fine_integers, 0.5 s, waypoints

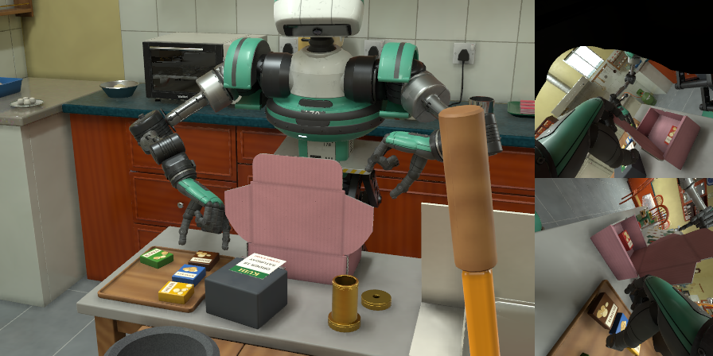R 545 -130 60, 42 2 -91, -6 100 0, 57, tips 15 -2 124, 15 96 125, 6 44 74, -10 40 66, -22 39 60. L 533 248 239, -3 -54 -84, 45 75 -49, 38, tips 15 -10 125, 15 -83 126, 6 -43 74, -10 -40 66, -21 -39 60. Base. Camera 1754 433 655, -90 -31 -32, -32 95 -1
54488,-12980,5999,-747,27097,163,5689,1519,-230,12419,1547,9556,12549,599,4363,7398,-1009,4016,6588,-2161,3926,5960,53306,24780,23860,6863,28400,-8350,3822,1532,-1007,12465,1546,-8313,12567,631,-4344,7419,-957,-4021,6585,-2134,-3914,5962,0,0,0

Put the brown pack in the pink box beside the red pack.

54232,-12915,2450,-747,27095,166,4129,1523,831,12417,1551,8485,12552,601,4370,7379,-1010,4015,6593,-2137,3936,5963,53309,24785,23853,6862,28403,-8353,3827,1485,-1010,12463,1548,-8271,12568,653,-4337,7482,-965,-3969,6561,-2086,-3917,6005,14,-12,0
